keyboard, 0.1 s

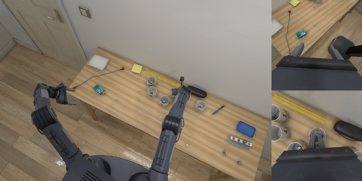R 257 1413 647, -2 90 44, 100 0 4, 9. L -455 1261 546, 60 79 14, 23 0 -97, 88. Camera 1502, -3 91 42, 100 4 0

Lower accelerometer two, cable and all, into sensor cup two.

R> f4 w3 k1 x3
